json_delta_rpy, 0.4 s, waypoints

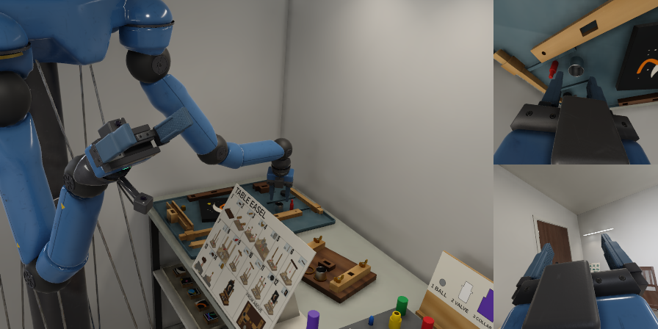R 528 -278 701, 80 -11 59, -14 -99 0, 94. L 211 767 65, -10 23 -97, -93 -37 1, 48. Base. Camera 983 -799 943, -47 79 -40, 85 52 3

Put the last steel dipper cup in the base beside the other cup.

{"right": {"position": {"x": 0.3, "y": 0.1, "z": -0.1}}, "left": {"position": {"x": 1.6, "y": 0.9, "z": -27.8}, "rotation": {"roll": 0.7, "pitch": 0.2, "yaw": 0.1}}, "base": {"forward": 0.1, "left": 0.0, "turn_left": 0.0}}
